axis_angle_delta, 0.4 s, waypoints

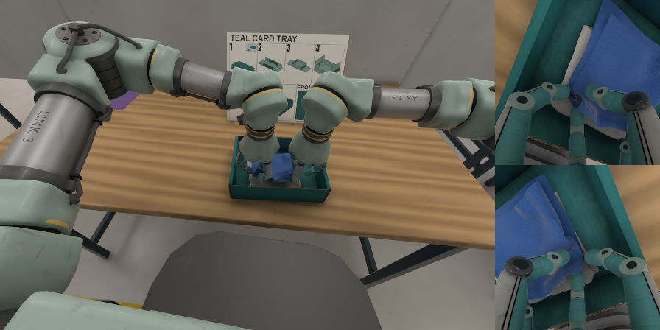R 466 -83 854, 12 1 -99, -80 -59 -10, 23, tips 0 -19 147, 16 10 146, -17 10 147. L 455 36 854, 11 1 -99, 91 -40 10, 22, tips 0 19 147, 17 -10 146, -16 -10 147. Base. Head 9 49. Camera 104 11 1277, 65 10 -75, 15 -99 0

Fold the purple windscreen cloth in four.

right position: 2.1 -1.8 10.6; rotation: -0.06 1.00 0.01 6.5; thumb: 0.0 0.0 0.1; index: 0.0 0.0 0.0; middle: 0.0 0.0 0.0
left position: 1.7 2.2 10.5; rotation: -0.14 0.99 0.01 6.4; gripper: 2.3; thumb: 0.0 0.0 0.0; index: 0.1 0.0 0.0; middle: 0.0 0.0 0.0
base: 0.0 0.0 0.0
head: 0.2 0.0
